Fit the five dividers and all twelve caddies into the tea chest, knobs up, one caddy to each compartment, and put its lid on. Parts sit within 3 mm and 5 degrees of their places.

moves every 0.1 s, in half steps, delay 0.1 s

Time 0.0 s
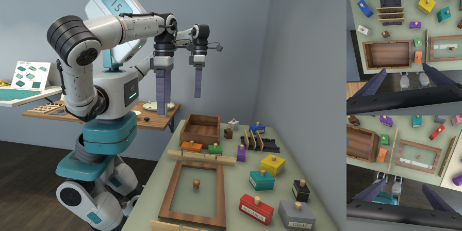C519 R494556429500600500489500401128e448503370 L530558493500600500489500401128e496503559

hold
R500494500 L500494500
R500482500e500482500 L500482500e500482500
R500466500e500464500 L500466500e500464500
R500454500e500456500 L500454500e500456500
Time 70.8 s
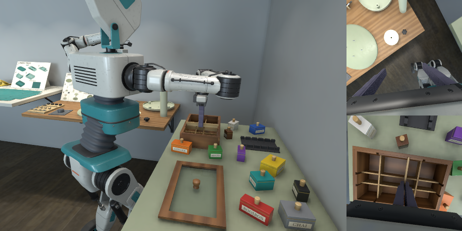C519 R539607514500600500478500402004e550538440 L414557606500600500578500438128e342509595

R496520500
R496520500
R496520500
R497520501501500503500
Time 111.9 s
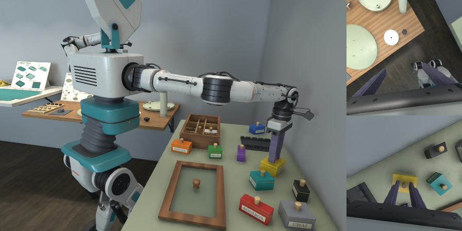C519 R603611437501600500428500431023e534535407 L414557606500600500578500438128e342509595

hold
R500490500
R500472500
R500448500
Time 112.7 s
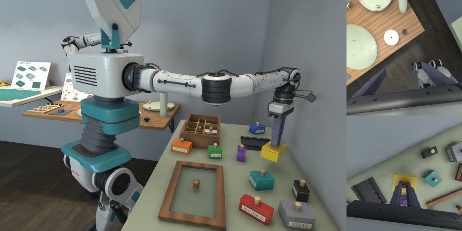C519 R601593439501600500429501429015e533534407 L414557606500600500578500438128e342509595

R457450577499484502500
R452474588500482500500
R450490591502482501500
R448498595501482503500
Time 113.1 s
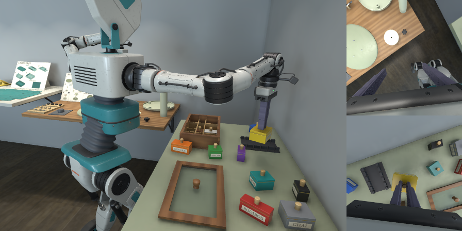C519 R592584456501600500439500421015e535534409 L414557606500600500578500438128e342509595

R450500596501482503500
R448500595502482501500
R446500594502482501500
R449498593500482500500
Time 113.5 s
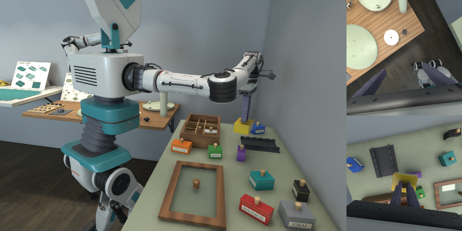C519 R580584477501600500450500413015e540535415 L414557606500600500578500438128e342509595

R450498594500482500500e528498552 Le500500500
R449500593502482501500
R449498593502482501500
R448500595500482500500
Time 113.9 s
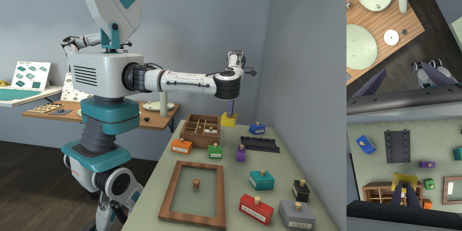C519 R569584498501600500463500407015e546535427 L414557606500600500578500438128e342509595

R448502595500482500500
R453508586502482501500
R460518572502486501500
R472528551502490501500
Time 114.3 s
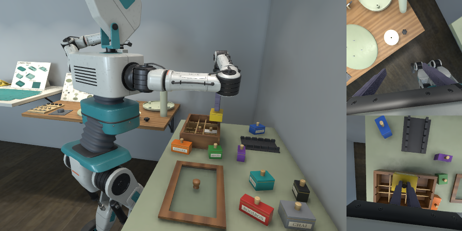C519 R558585517501600500475500403015e551536443 L414557606500600500578500438128e342509595

R485532526
R495524509
hold
R500502500
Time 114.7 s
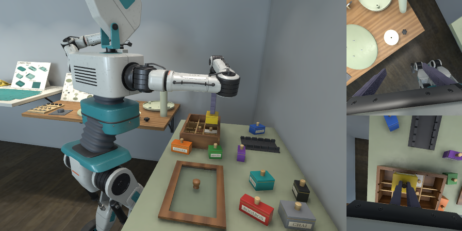C519 R555591523500600500478500402015e552538449 L414557606500600500578500438128e342509595

hold
hold
R499502502e501494503
R496508503e500494500
R496514503
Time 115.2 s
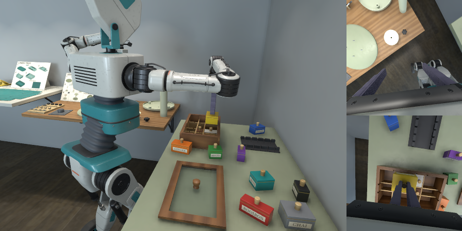C519 R555592523500600500478500402015e552538449 L414557606500600500578500438128e342509595

R498520499
R501522498
R503520499501500498500
R503518499
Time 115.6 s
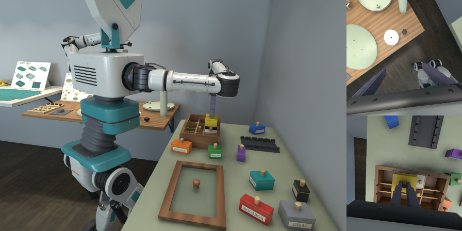C519 R555596523500600500478500402015e552539448 L414557606500600500578500438128e342509595

R500516500
R500516500
R500516500
hold
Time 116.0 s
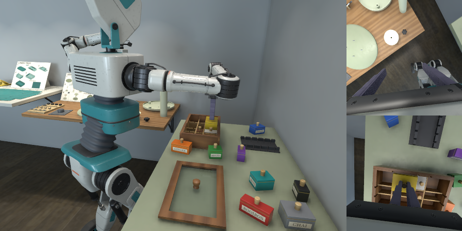C519 R555600523501600501478501402015e552540448 L414557606500600500578500438128e342509595

R500502500
hold
hold
R500510500
R500522500
